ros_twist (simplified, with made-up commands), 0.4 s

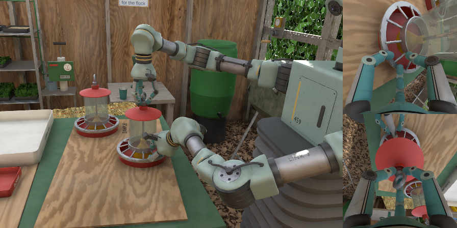R 552 -361 250, 0 0 -100, 96 -29 0, 18, tips 0 -18 146, 14 7 146, -15 8 146. L 510 -279 68, 34 -64 -69, 32 -61 72, 30, tips 0 23 147, 20 -12 147, -20 -11 147. Base. Camera 617 672 616, -16 -91 -37, -99 15 5

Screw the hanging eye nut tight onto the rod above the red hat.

right_twist: {linear: {x: -0.001, y: 0.000, z: -0.001}, angular: {x: 0.01, y: 0.00, z: 1.95}}
right_gripper: {position: 0.027}
right_thumb: {thumb_x: 0.000, thumb_y: -0.017, thumb_z: 0.001}
right_index: {index_x: 0.017, index_y: 0.009, index_z: 0.004}
right_middle: {middle_x: -0.017, middle_y: 0.011, middle_z: 0.003}
left_twist: {linear: {x: 0.000, y: 0.000, z: 0.000}, angular: {x: 0.00, y: 0.00, z: 0.00}}
left_gripper: {position: 0.050}
left_thumb: {thumb_x: 0.000, thumb_y: 0.000, thumb_z: 0.000}
left_index: {index_x: 0.000, index_y: 0.000, index_z: 0.000}
left_middle: {middle_x: 0.000, middle_y: 0.000, middle_z: 0.000}
cmd_vel: {linear: {x: 0.000, y: 0.000}, angular: {z: 0.000}}
